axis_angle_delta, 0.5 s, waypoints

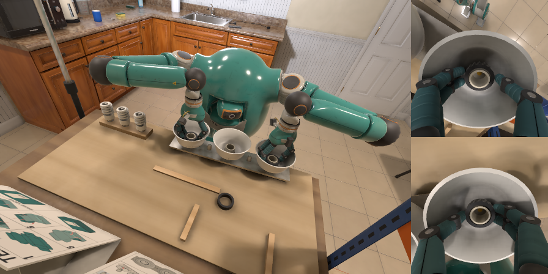R 315 -100 956, 0 0 -100, -13 -99 1, 46, tips 0 -31 145, 12 32 146, -12 31 146. L 327 219 953, -1 1 -100, -44 90 1, 54, tips 0 37 146, 12 -34 146, -12 -35 147. Base. Camera 878 64 1462, -74 -14 -65, -26 96 9

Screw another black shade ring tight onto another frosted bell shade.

right position: 0.0 0.0 0.1; rotation: 0.00 0.00 -1.00 59.8; gripper: 3.0; thumb: 0.0 0.9 -0.2; index: 0.0 -0.8 -0.1; middle: 0.0 -0.7 -0.1
left position: -0.1 -0.1 0.1; rotation: 0.01 -0.01 1.00 57.6; gripper: 5.8; thumb: 0.0 0.1 -0.1; index: 0.0 -0.3 0.0; middle: 0.0 -0.4 0.0
base: 0.0 0.0 0.1
